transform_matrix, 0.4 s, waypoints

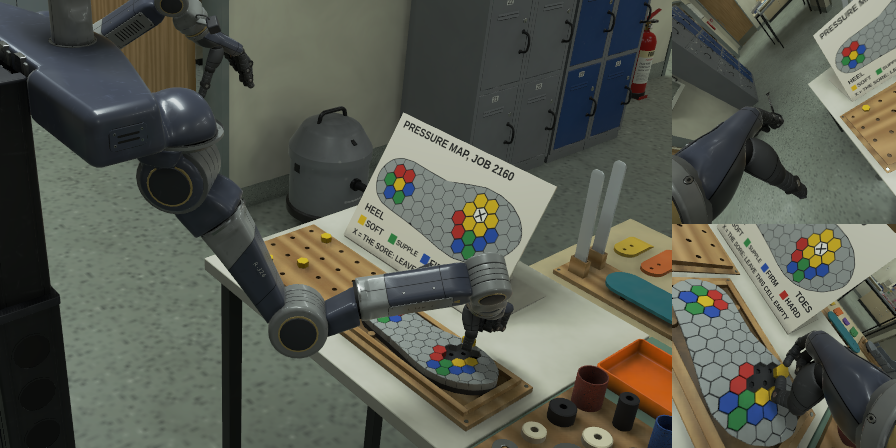R 528 -438 907, -3 4 -100, 87 49 -1, 8, tips 19 30 107, 18 62 109, 7 45 63, -10 42 56, -22 41 51. L 473 249 1171, 0 0 -100, -100 0 0, 96, tips 15 12 123, 21 -106 124, 4 -106 125, -13 -107 122, -28 -104 102. Base. Camera -508 -1211 1846, 58 65 -49, 76 -64 6
right matrix: -0.490 0.872 -0.027 0.528 0.871 0.490 0.037 -0.438 0.046 -0.005 -0.999 0.907; gripper: 0.008; thumb: 0.019 0.030 0.107; index: 0.018 0.062 0.109; middle: 0.007 0.045 0.063; ring: -0.010 0.042 0.056; little: -0.022 0.041 0.051
left matrix: 0.000 -1.000 -0.002 0.473 -1.000 0.000 0.000 0.249 0.000 0.002 -1.000 1.171; gripper: 0.096; thumb: 0.015 0.012 0.123; index: 0.021 -0.106 0.124; middle: 0.004 -0.106 0.125; ring: -0.013 -0.107 0.122; little: -0.028 -0.104 0.102
base: 0.000 0.000 0.000

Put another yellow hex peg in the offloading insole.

right matrix: -0.485 0.874 -0.027 0.532 0.873 0.485 0.038 -0.451 0.047 -0.005 -0.999 0.903; gripper: 0.000; thumb: 0.018 0.041 0.101; index: 0.021 0.048 0.101; middle: 0.007 0.044 0.063; ring: -0.010 0.043 0.056; little: -0.022 0.042 0.051
left matrix: 0.000 -1.000 -0.002 0.473 -1.000 0.000 -0.001 0.250 0.001 0.002 -1.000 1.171
